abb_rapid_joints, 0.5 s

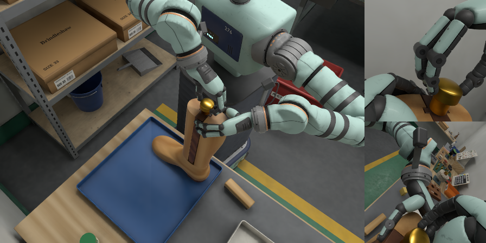R joints 121 8 -53 55 134 -92 11, 407 231 400, 0 0 -100, -8 100 0, 31, tips 11 18 104, 18 62 105, 3 62 105. L joints -6 84 34 135 108 -43 90, 407 236 348, 16 -90 -41, -98 -17 0, 50, tips 13 -9 105, 18 -70 105, 4 -71 106. Torso joints 225. Camera 739 477 934, -39 -38 -84, -75 65 6
T_ROB_R: MoveAbsJ [120.8,8.1,-53.1,54.8,134.5,-92.3,10.5], vmax, fine, tool0;
T_ROB_R: g_MoveTo 31.3;
T_ROB_R: Set_thumb [11.2,18.0,103.9];
T_ROB_R: Set_index [18.4,61.7,105.1];
T_ROB_R: Set_middle [3.5,62.0,104.8];
T_ROB_L: MoveAbsJ [-6.2,83.7,34.2,135.3,108.0,-43.0,89.6], vmax, fine, tool0;
T_ROB_L: g_MoveTo 49.7;
T_ROB_L: Set_thumb [13.0,-8.5,104.5];
T_ROB_L: Set_index [18.1,-70.5,105.5];
T_ROB_L: Set_middle [3.6,-71.1,105.7];
Set_torso [224.9];

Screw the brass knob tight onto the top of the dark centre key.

T_ROB_R: MoveAbsJ [125.5,13.9,-63.4,66.8,123.9,-81.8,39.9], vmax, fine, tool0;
T_ROB_R: g_MoveTo 11.0;
T_ROB_R: Set_thumb [14.9,44.1,95.9];
T_ROB_R: Set_index [17.6,45.3,100.8];
T_ROB_R: Set_middle [3.5,55.1,102.7];
T_ROB_L: MoveAbsJ [-6.3,83.5,33.7,135.4,107.6,-42.7,89.4], vmax, fine, tool0;
T_ROB_L: g_MoveTo 35.1;
T_ROB_L: Set_thumb [15.2,-47.2,93.5];
T_ROB_L: Set_index [17.8,-45.0,100.2];
T_ROB_L: Set_middle [3.8,-56.2,102.7];
Set_torso [226.5];
